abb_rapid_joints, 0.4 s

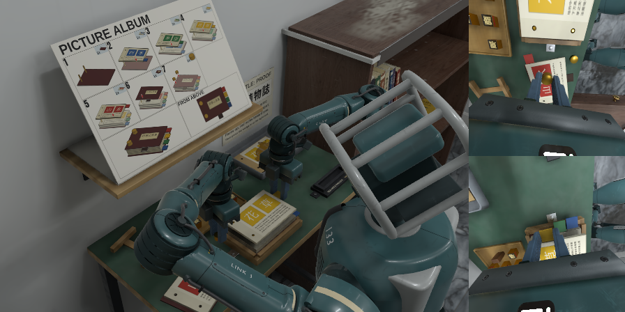R joints 100 56 -92 124 -81 93 -12, 366 -207 71, 0 -1 -100, -99 17 0, 24. L joints 122 19 -112 104 118 -75 145, 401 38 106, 0 1 -100, -94 33 1, 21. Torso joints 256. Base. Camera -75 708 970, 43 -67 -61, -84 -54 0
T_ROB_R: MoveAbsJ [100.2,56.3,-91.7,124.1,-81.5,92.8,-12.4], vmax, fine, tool0;
T_ROB_R: g_MoveTo 24.3;
T_ROB_L: MoveAbsJ [122.2,19.1,-111.7,103.5,118.2,-75.0,145.3], vmax, fine, tool0;
T_ROB_L: g_MoveTo 20.7;
Set_torso [256.1];
Set_base [0.0,0.0,0.0];

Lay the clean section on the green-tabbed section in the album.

T_ROB_R: MoveAbsJ [99.8,56.5,-91.9,124.2,-81.9,92.4,-12.5], vmax, fine, tool0;
T_ROB_R: g_MoveTo 0.3;
T_ROB_L: g_MoveTo 0.0;
Set_base [0.0,0.1,0.0];
